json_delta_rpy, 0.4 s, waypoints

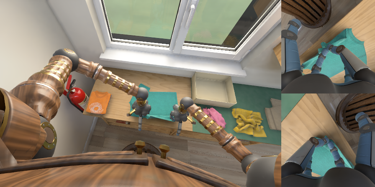R 434 -227 896, -7 -1 -100, -14 99 0, 0, tips 0 -10 179, 116 0 177, 0 10 180, -116 0 176. L 412 53 961, -10 -2 -99, -6 100 -1, 0, tips 0 8 180, 116 0 177, 0 -11 180, -115 0 177. Base. Camera 100 9 1896, 46 7 -88, 15 -99 0

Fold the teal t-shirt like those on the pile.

{"right": {"position": {"x": -15.1, "y": -2.4, "z": 0.8}, "rotation": {"roll": -0.2, "pitch": 1.1, "yaw": 0.3}, "thumb": {"thumb_x": 0.0, "thumb_y": 27.2, "thumb_z": -18.6}, "index": {"index_x": 0.4, "index_y": 0.0, "index_z": -0.4}, "middle": {"middle_x": 0.0, "middle_y": -38.2, "middle_z": -30.0}, "ring": {"ring_x": -0.4, "ring_y": 0.0, "ring_z": -0.4}}, "left": {"position": {"x": -27.1, "y": -4.1, "z": 6.0}, "rotation": {"roll": -0.3, "pitch": 1.8, "yaw": 0.8}, "thumb": {"thumb_x": 0.0, "thumb_y": -29.5, "thumb_z": -20.9}, "index": {"index_x": 0.2, "index_y": 0.0, "index_z": -0.4}, "middle": {"middle_x": -0.1, "middle_y": 39.0, "middle_z": -30.0}, "ring": {"ring_x": -0.3, "ring_y": 0.0, "ring_z": -0.4}}, "base": {"forward": 0.0, "left": -0.1, "turn_left": 0.0}}
